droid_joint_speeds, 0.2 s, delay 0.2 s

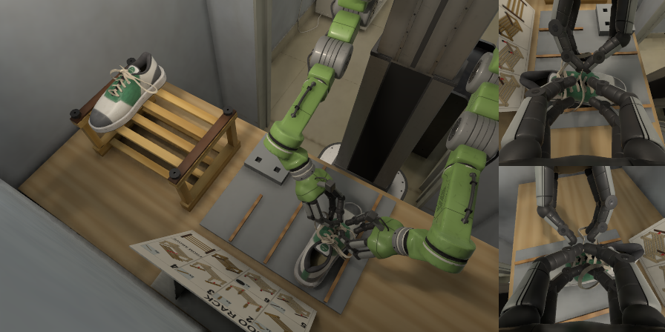R joints -5 -31 90 40 76 -99 49, 506 20 153, 17 72 -67, 97 -22 0, 0, tips 18 -3 143, 18 9 144, -18 8 145, -18 -3 141. L joints 4 -9 77 34 89 -132 49, 516 71 150, -5 -64 -77, -100 7 0, 16, tips 18 16 147, 18 -16 147, -18 -19 146, -18 20 147. Torso joints 747. Base. Camera 880 50 1024, -39 -30 -87, -55 84 -4

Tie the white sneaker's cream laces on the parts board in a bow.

[0.00, 0.01, 0.00, -0.01, 0.00, 0.00, 0.00, 1.00, 0.000, 0.000, 0.000, 0.000, 0.000, 0.000, 0.000, 0.000, 0.000, 0.000, 0.000, 0.000, 0.00, 0.01, -0.01, 0.00, 0.00, 0.00, 0.00, 1.00, 0.000, -0.101, -0.035, 0.000, 0.084, -0.036, 0.000, 0.000, 0.000, 0.000, 0.000, 0.000, 0.000, 0.000, 0.000, 0.00]
